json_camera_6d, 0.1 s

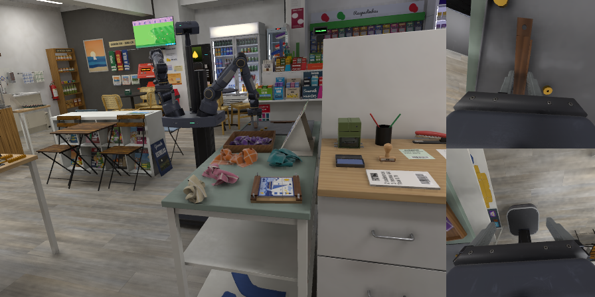R -390 -314 2107, 7 95 29, -95 -2 32, 110. L 257 -197 2472, 8 95 29, 100 -7 -6, 27. Base. Camera 576, -8 -96 -28
{"right": {"position": [-0.390, -0.314, 2.107], "rotation": [-0.310, 0.296, -0.904, -0.948, -0.022, 0.318], "gripper": 0.110}, "left": {"position": [0.257, -0.197, 2.472], "rotation": [0.037, -0.289, 0.957, 0.996, -0.067, -0.059], "gripper": 0.027}, "base": [0.000, 0.000, 0.000]}

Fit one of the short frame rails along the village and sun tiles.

{"right": {"position": [-0.390, -0.314, 2.107], "rotation": [-0.310, 0.295, -0.904, -0.948, -0.021, 0.318], "gripper": 0.110}, "left": {"position": [0.257, -0.218, 2.460], "rotation": [0.064, -0.289, 0.955, 0.995, -0.056, -0.084], "gripper": 0.019}, "base": [0.000, 0.000, 0.000]}
